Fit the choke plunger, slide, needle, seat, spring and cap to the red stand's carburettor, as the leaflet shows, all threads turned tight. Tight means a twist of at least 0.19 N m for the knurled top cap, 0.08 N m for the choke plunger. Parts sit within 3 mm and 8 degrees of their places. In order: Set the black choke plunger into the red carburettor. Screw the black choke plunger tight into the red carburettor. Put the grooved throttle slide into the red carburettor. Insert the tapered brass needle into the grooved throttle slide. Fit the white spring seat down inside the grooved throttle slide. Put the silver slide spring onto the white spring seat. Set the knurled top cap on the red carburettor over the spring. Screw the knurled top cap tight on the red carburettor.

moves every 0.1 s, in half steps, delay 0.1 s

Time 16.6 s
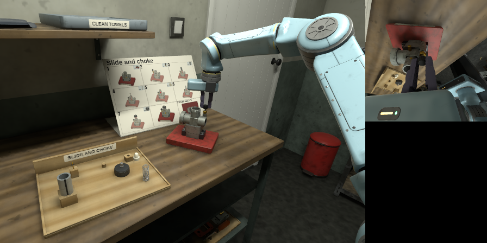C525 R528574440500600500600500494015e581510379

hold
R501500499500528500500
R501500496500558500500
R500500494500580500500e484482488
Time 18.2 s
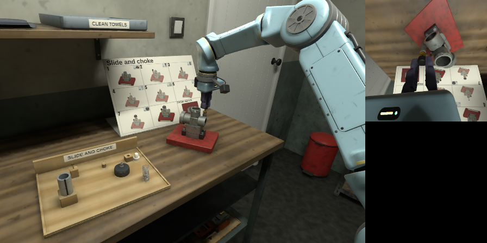C525 R525574440500600500417500444015e567503372

R496500504501610501500
R497500506499610501500
R499500507499610501500e482504500
R500500506500610500500
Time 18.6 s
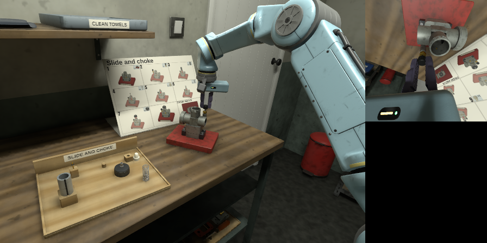C525 R525574441500600500403500523015e562503371

R502500507501608501500
R503500505501608501500
R503500505500608503500
R504500504500610503500
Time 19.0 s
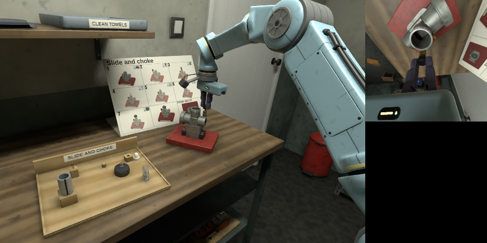C525 R525574442500600500450500586015e557503370

R506500503501610501500e487498494
R507500501501610501500
R507500501501608501500
R507500498501610501500
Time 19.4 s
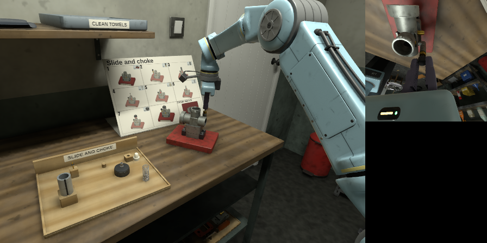C525 R527574442500600500529500596015e554502368

R507500498501610501500
R505500497501608501500
R505500494500608500500
R504500493500612500500e478496486
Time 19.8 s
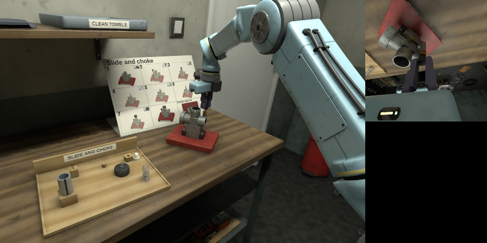C525 R528574441500600499590501544015e548502365

R504500493501608499500
R503500494500582500500e469502486
R503500497500554500500e452512484
R503500497501540499500e438520482
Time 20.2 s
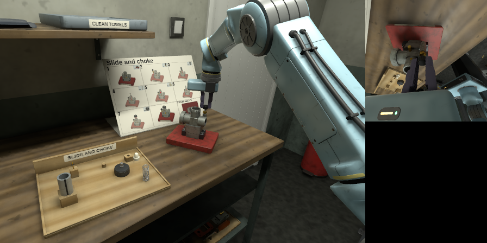C525 R528574440499600499599501483015e541503362

R503498497501530499510e442522483
R504496498501514499508
R503496500e486506495
Re491506498
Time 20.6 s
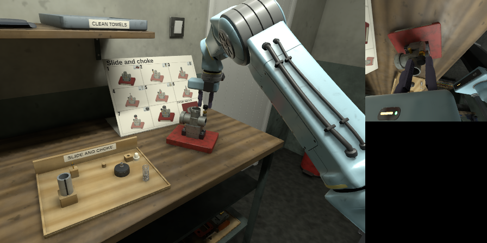C525 R529573440500600500595500470025e533505360

R499500499
hold
hold
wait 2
R503498503500474500500e496504502
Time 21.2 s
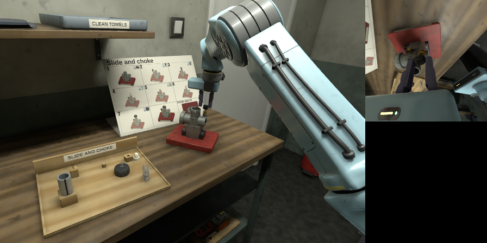C525 R529573440500600500595500470023e533506360

R503498505500442500500
R502498507499416499500
R500498508499398499500
R498500511500392500500
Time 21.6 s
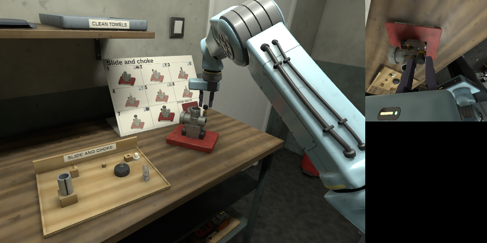C525 R529573441500600500598500518023e536505362

R495500512500388500500
R493500507499390499500
R490500505499390499500
R490500505500390500500
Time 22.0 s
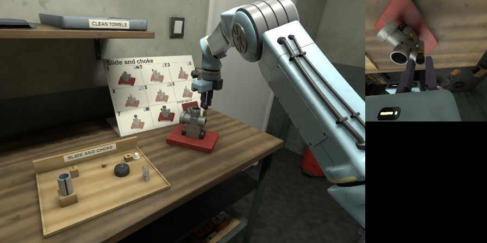C525 R528573443500600500553500585023e542504365

R489500503500390500500
R489500501499388499500
R489500498499390499500
R490500496500390500500
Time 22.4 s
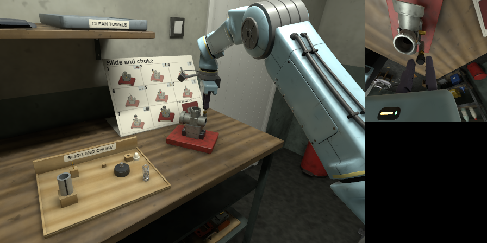C525 R525573443500600500472500596023e547503367

R491500495500388500500
R494500492499388499500
R495500490499388499500
R497500489500390500500
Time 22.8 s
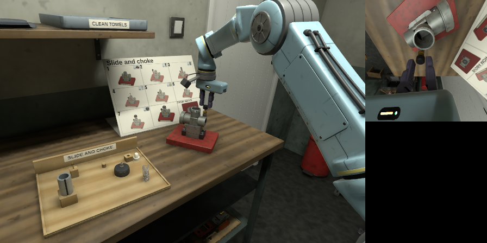C525 R524573442500600500410500543023e552502367

R498500487500390500500
R499500489500390500500
R504500490500390500500
R505500491501390499500
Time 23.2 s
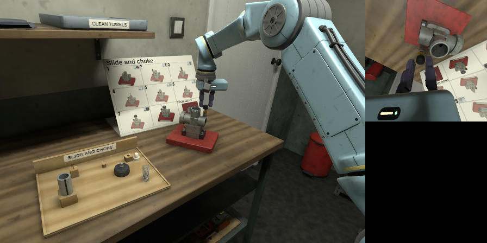C525 R524573439499600500407499463023e557500368

R507500493501388499500e534496507
R508502494499390499500
R511502497499394499500
R508500497500394500500
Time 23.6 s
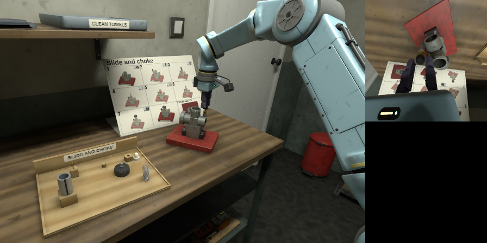C525 R525573438500600500464500407023e564500369

R510500498500394500500
R511500502500394500500
R510500504500394500500
R509500505500396500500
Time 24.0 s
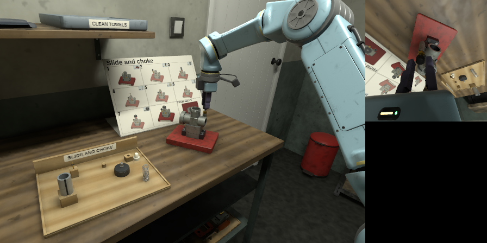C525 R527573438500600500543500410023e570501371

R507500507500398500500
R506500508500402500500e528518517
R503500508500412500500e525518517
R503502508499430499500e515516513
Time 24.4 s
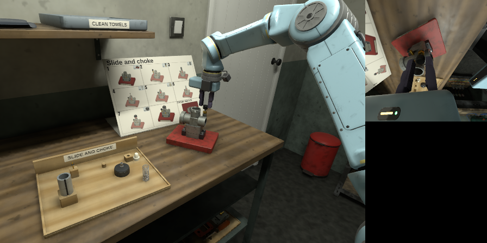C525 R529573439500600500592500462023e575504374

R499506504499450499500
R497506503500470500477
R496502502
hold
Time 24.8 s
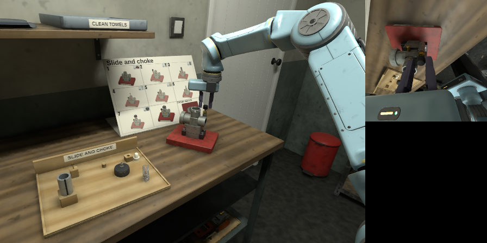C525 R529574440500600500600500494018e575505375

hold
hold
hold
hold
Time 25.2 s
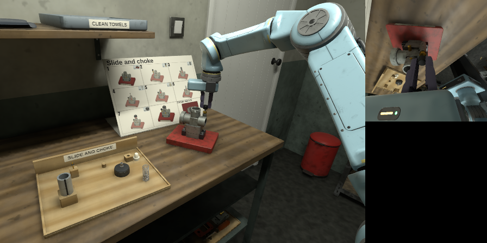C525 R528574440500600500600500494015e575505375

R501500499500528500500
R501500496500558500500
R500500494500580500500
R498500493500592500500
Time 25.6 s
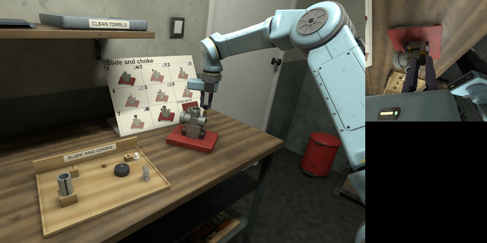C525 R528574440500600500594500467015e574504374

R497500495500602500500
R495500493500606500500
R494500495500604500500
R494500497500604500500
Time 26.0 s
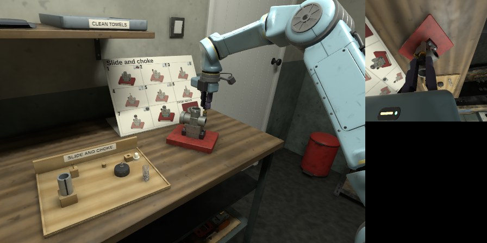C525 R527574439500600500546500411015e569502372

R494500497500606500500
R493500499501608501500e480494493
R493500502501610501500
R493500502500610500500
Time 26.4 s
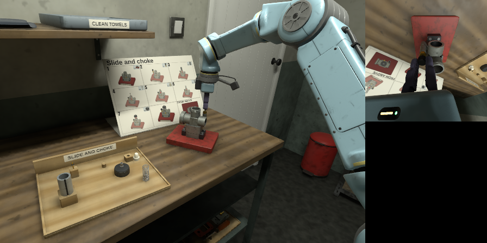C525 R526574439499600500468500405015e564501370

R495500503500610500500
R496500504500608500500
R496500504500610500500
R497500506500610500500
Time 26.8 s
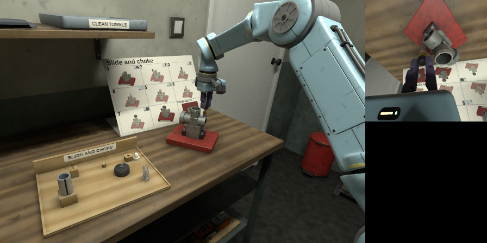C525 R525574440500600500409500459015e558501368

R499500507500608500500
R502500507500612500500
R502500507500612500500e483506498
R503500505501612501500
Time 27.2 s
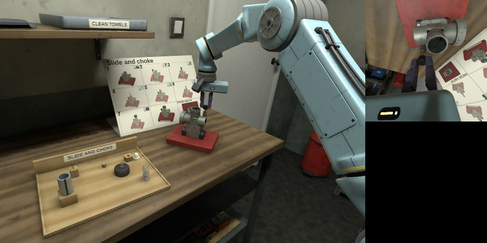C525 R525574441500600500408500539015e553502368

R506500505501616501500
R506500505501616501500
R507500504500616503500
R507500501501612501500
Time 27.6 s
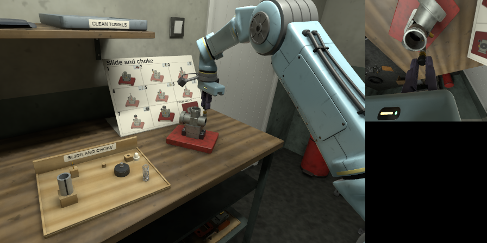C525 R526574442500600500470500595015e548503367

R508500500501614501500
R507500498501614501500
R508500497500614500500
R507500495500614500500
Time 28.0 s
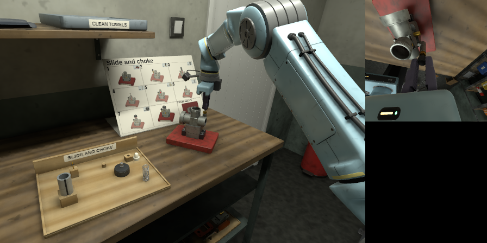C525 R527574442500600500553500585015e542504364

R505500494501614501500
R504500493501614501500
R504500493501612499500
R502500491500596500500
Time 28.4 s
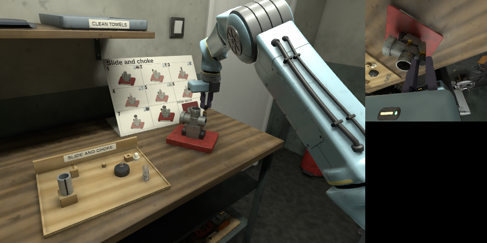C525 R528574441499600500599501516015e535506361

R503498494500576500510e461518487
R503496494500544500507
R503494497501516499500e478512494
hold
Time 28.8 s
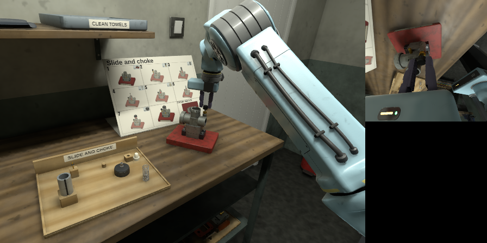C525 R528573440499600500595501469022e529508359

hold
hold
hold
hold
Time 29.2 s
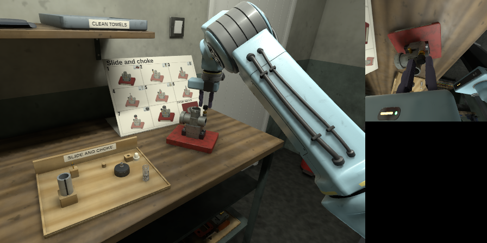C525 R529573440500600500595500470022e528509359

R503498503500472500500
R504496504500442500500
R503498508499416499500
R499500510499398499500
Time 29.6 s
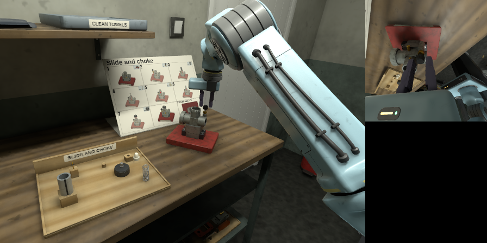C525 R529573441500600500600500507022e532507361

R496500510500390500500
R495498509500390500500
R492500509499386499500
R492502509499388499500
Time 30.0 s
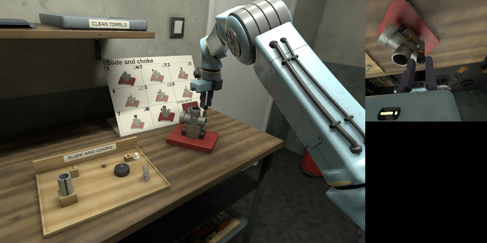C525 R528573443500600500561500579022e539505364

R490500505500388500500
R489500501500390500500
R490500499499388499500
R490500499499390499500
